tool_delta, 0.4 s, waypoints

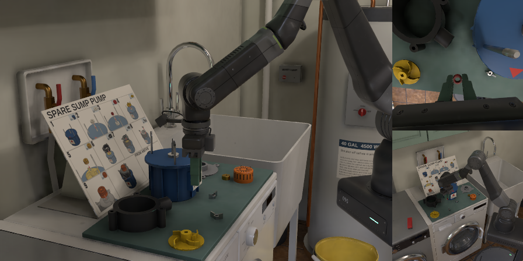R -2 428 1102, 0 100 0, 18 0 98, 17. Camera 530, 0 27 96, 100 1 0

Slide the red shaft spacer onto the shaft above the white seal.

R535545402500500500483
